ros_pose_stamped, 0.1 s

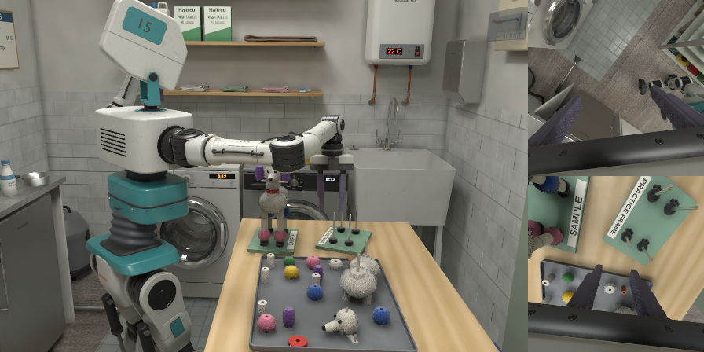R 419 -475 153, -9 -11 -99, 75 -67 1, 51. L 350 477 437, 0 0 -100, 0 -100 0, 128. Base. Camera -689 -1346 621, 66 71 -25, 73 -68 1
right_pose: {position: {x: 0.4190, y: -0.4745, z: 0.1525}, orientation: {x: 0.911, y: 0.407, z: -0.062, w: 0.032}}
right_gripper: {position: 0.0509}
left_pose: {position: {x: 0.3501, y: 0.4766, z: 0.4369}, orientation: {x: -1.000, y: 0.000, z: 0.000, w: 0.000}}
left_gripper: {position: 0.1280}
base: {forward: 0.0000, left: 0.0000, turn_left: 0.000}

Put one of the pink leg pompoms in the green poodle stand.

right_pose: {position: {x: 0.3684, y: -0.5002, z: 0.1305}, orientation: {x: 0.877, y: 0.478, z: -0.042, w: 0.022}}
left_pose: {position: {x: 0.3500, y: 0.4764, z: 0.4372}, orientation: {x: -1.000, y: 0.000, z: 0.000, w: 0.000}}
base: {forward: -0.0002, left: 0.0000, turn_left: 0.000}
